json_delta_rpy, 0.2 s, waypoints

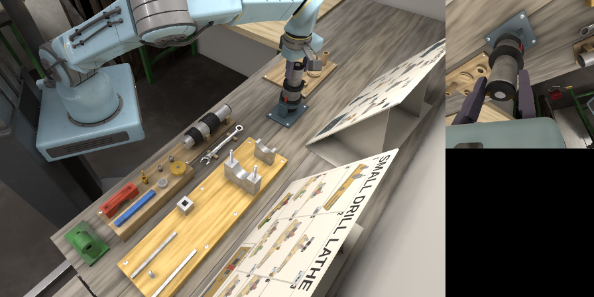R 610 -183 159, 0 1 -100, -97 -26 0, 47. Base. Camera 254 -739 636, 17 60 -78, 95 -30 -2

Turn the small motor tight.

{"arm": {"position": {"x": 5.1, "y": -10.5, "z": -1.0}, "rotation": {"roll": 0.0, "pitch": 0.0, "yaw": 27.0}}, "base": {"forward": -0.1, "left": -0.1, "turn_left": 0.0}}
